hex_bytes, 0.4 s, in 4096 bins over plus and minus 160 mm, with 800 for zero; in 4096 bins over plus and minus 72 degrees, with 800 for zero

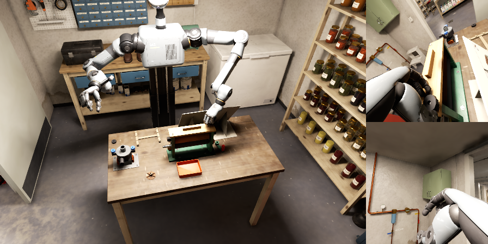R -427 732 915, 31 57 -76, -50 -58 -64, 19, tips 16 22 123, 26 70 125, 6 44 75, -13 40 67. L 187 1036 1170, 1 100 1, 70 -1 71, 40, tips 17 -18 123, 26 -75 124, 6 -76 125, -13 -40 66. Base. Camera 1288, 1 66 75, 100 -1 0

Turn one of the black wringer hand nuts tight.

800800800800800800CE38008008008008008008008008008008008008098038018008005FF94C800800800800800800800800800800800800800800800
